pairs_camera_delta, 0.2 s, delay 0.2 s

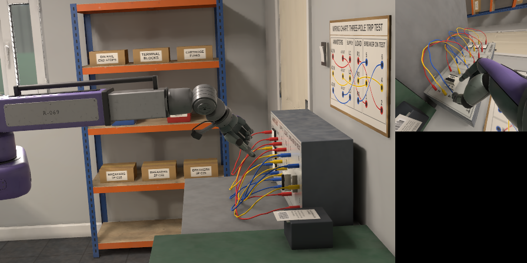R 155 63 1579, 71 70 -2, 4 -1 100, 16, tips 15 23 122, 15 72 123, 6 36 87, -9 31 78, -18 32 70. Base. Camera 1391, -5 -98 -18

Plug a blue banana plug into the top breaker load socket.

position x=-83 y=-26 z=-5 rotation rx=+0.0 ry=-0.1 rz=+0.3 grip=+12 thumb thumb_x=+0 thumb_y=-8 thumb_z=+0 index index_x=+0 index_y=+9 index_z=+0 middle middle_x=+0 middle_y=+0 middle_z=+0 ring ring_x=+0 ring_y=+0 ring_z=-1 little little_x=+0 little_y=+0 little_z=+1
